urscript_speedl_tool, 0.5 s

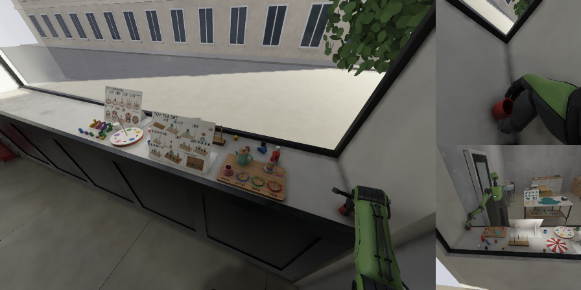R 585 635 322, 10 99 -11, 74 0 67, 52, tips 15 14 125, 24 80 125, 7 80 125, -10 40 66. Base. Camera 672, 0 63 77, 100 0 0

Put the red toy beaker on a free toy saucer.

speedl(in_tool([0.000, 0.000, 0.000, 0.00, 0.00, 0.00]), a=5)
rq_move(163)
set_thumb([0.000, 0.017, 0.000])
set_index([0.000, -0.019, 0.000])
set_middle([0.000, -0.020, 0.000])
set_ring([0.000, 0.000, 0.000])
set_base([0.000, 0.000, 0.000])
